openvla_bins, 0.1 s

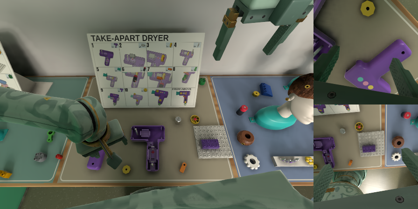R 192 -118 307, 0 54 84, 99 -13 8, 110. L -146 138 449, -1 53 85, -89 38 -25, 82. Base. Head -9 57. Camera 546, 0 -54 -84

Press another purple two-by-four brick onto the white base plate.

128 128 128 128 128 128 255 128 128 128 128 128 128 189 133 146 138 128 128
